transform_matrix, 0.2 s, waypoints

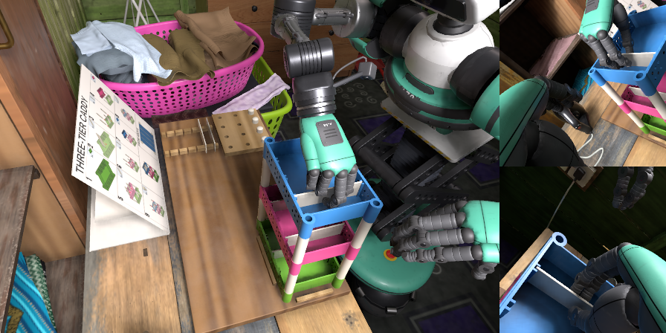R 558 184 310, 1 5 -100, 14 99 5, 11, tips 15 34 124, 24 60 125, 7 61 126, -10 41 61, -21 40 55. L 519 364 360, 17 -18 -97, -67 70 -25, 96, tips 15 12 123, 21 -106 124, 4 -106 125, -12 -107 122, -28 -104 102. Base. Camera 863 449 752, -34 -61 -72, -89 45 4
right matrix: -0.991 0.137 0.009 0.558 0.137 0.989 0.053 0.184 -0.002 0.053 -0.999 0.310; gripper: 0.011; thumb: 0.015 0.034 0.124; index: 0.024 0.060 0.125; middle: 0.007 0.061 0.126; ring: -0.010 0.041 0.061; little: -0.021 0.040 0.055
left matrix: -0.719 -0.672 0.174 0.519 -0.695 0.695 -0.184 0.364 0.002 -0.254 -0.967 0.360; gripper: 0.096; thumb: 0.015 0.012 0.123; index: 0.021 -0.106 0.124; middle: 0.004 -0.106 0.125; ring: -0.012 -0.107 0.122; little: -0.028 -0.104 0.102
base: 0.000 0.000 0.000

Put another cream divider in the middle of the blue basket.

right matrix: -0.991 0.137 0.009 0.558 0.137 0.989 0.053 0.184 -0.002 0.053 -0.999 0.321; gripper: 0.012; thumb: 0.015 0.033 0.124; ring: -0.010 0.041 0.062; little: -0.021 0.039 0.059
left matrix: -0.719 -0.672 0.174 0.519 -0.695 0.695 -0.184 0.364 0.002 -0.253 -0.967 0.360
